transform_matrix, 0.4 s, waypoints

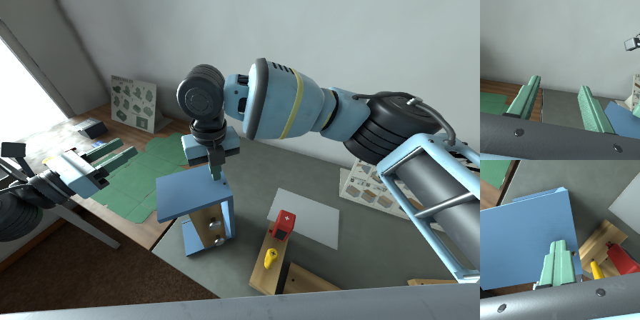R 433 43 1062, 0 1 -100, 33 -95 -1, 0. L 477 263 1123, 82 -58 0, -58 -82 1, 52. Base. Head -3 45. Camera 165 -4 1375, 71 -4 -70, -5 -100 0
right matrix: 0.946 0.325 0.005 0.433 0.325 -0.946 0.008 0.043 0.007 -0.006 -1.000 1.062; gripper: 0.000
left matrix: 0.007 -0.577 0.817 0.477 0.007 -0.817 -0.577 0.263 1.000 0.009 -0.002 1.123; gripper: 0.052
base: 0.000 0.000 0.000
head: -0.052 0.778

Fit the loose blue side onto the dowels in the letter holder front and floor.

right matrix: 0.946 0.325 0.006 0.440 0.325 -0.946 0.000 0.040 0.006 0.002 -1.000 1.048
left matrix: 0.008 -0.577 0.817 0.477 0.007 -0.817 -0.577 0.263 1.000 0.010 -0.002 1.122
